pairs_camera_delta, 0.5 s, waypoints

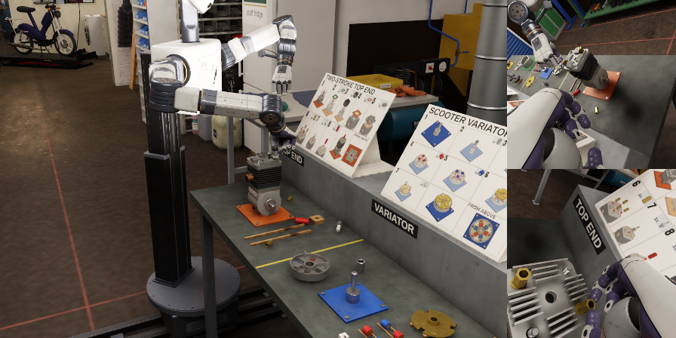R 85 -36 1666, 1 93 37, 42 -33 84, 0, tips 15 36 106, 19 58 107, 6 44 63, -10 41 57, -21 41 51. L 98 -279 1990, 1 93 37, 22 -36 91, 15, tips 17 -26 106, 17 -68 107, 7 -43 74, -10 -40 66, -22 -40 59. Base. Camera 787, -1 -93 -36

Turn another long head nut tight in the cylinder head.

R: position x=-4 y=-1 z=+2 rotation rx=+0.1 ry=+21.2 rz=+8.3 grip=-1 thumb thumb_x=+7 thumb_y=+17 thumb_z=-10 index index_x=+2 index_y=-13 index_z=-8 middle middle_x=+0 middle_y=+1 middle_z=-1 ring ring_x=+0 ring_y=+1 ring_z=-1 little little_x=+0 little_y=+0 little_z=-1 | L: position x=-1 y=+0 z=+0 rotation rx=+0.0 ry=+0.0 rz=-0.1 grip=-1 thumb thumb_x=+0 thumb_y=+0 thumb_z=+0 index index_x=+0 index_y=+0 index_z=+0 middle middle_x=+0 middle_y=+0 middle_z=+0 ring ring_x=+0 ring_y=+0 ring_z=+0 little little_x=+0 little_y=+0 little_z=+0 | base forward=+0 left=+0 turn_left=+0.0
